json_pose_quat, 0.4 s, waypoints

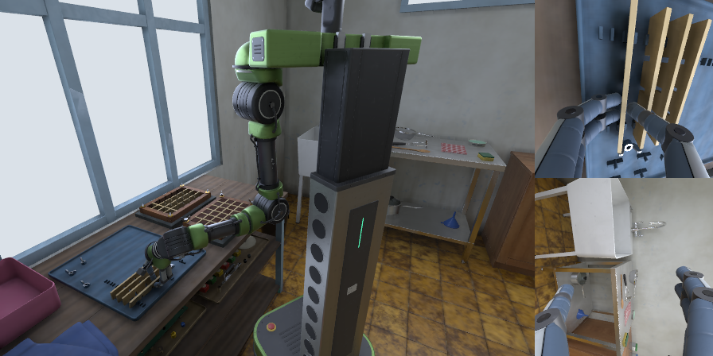R 432 -609 306, 65 -71 -28, 19 -21 96, 126, tips 0 -75 146, 12 74 147, -12 74 147. L 153 589 34, 23 16 -96, 80 54 28, 7, tips 0 12 145, 12 -12 146, -12 -11 146. Base. Camera -654 619 721, 79 -46 -40, -51 -86 -1
{"right": {"position": [0.432, -0.609, 0.306], "rotation": [0.560, 0.746, 0.287, 0.217], "gripper": 0.126, "thumb": [0.000, -0.075, 0.146], "index": [0.012, 0.074, 0.147], "middle": [-0.012, 0.074, 0.147]}, "left": {"position": [0.153, 0.589, 0.034], "rotation": [0.063, 0.466, 0.874, 0.124], "gripper": 0.007, "thumb": [0.000, 0.012, 0.145], "index": [0.012, -0.012, 0.146], "middle": [-0.012, -0.011, 0.146]}, "base": [0.000, 0.000, 0.000]}

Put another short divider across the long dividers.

{"left": {"position": [0.154, 0.589, 0.031], "gripper": 0.000, "thumb": [0.000, 0.008, 0.145], "index": [0.012, -0.007, 0.146], "middle": [-0.012, -0.007, 0.146]}}
